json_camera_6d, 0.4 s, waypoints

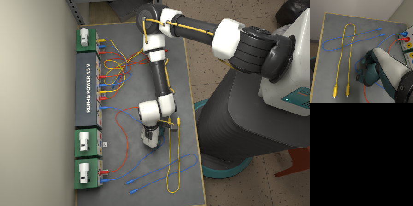R 27 149 1046, 38 8 92, -36 93 7, 8, tips 17 30 106, 18 64 108, 7 43 74, -10 40 66, -21 39 60. Base. Camera 1094, 0 -29 -96
{"arm": {"position": [0.027, 0.149, 1.046], "rotation": [0.852, 0.360, -0.380, -0.362, 0.930, 0.069], "gripper": 0.008, "thumb": [0.017, 0.030, 0.106], "index": [0.018, 0.064, 0.108], "middle": [0.007, 0.043, 0.074], "ring": [-0.010, 0.040, 0.066], "little": [-0.021, 0.039, 0.060]}, "base": [0.000, 0.000, 0.000]}

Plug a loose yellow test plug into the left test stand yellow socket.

{"arm": {"position": [0.033, 0.138, 1.059], "rotation": [0.954, -0.089, -0.285, 0.087, 0.996, -0.018], "gripper": 0.008, "thumb": [0.017, 0.030, 0.106], "index": [0.018, 0.064, 0.108], "middle": [0.007, 0.044, 0.074], "ring": [-0.010, 0.040, 0.066], "little": [-0.021, 0.039, 0.060]}, "base": [0.000, 0.000, 0.000]}
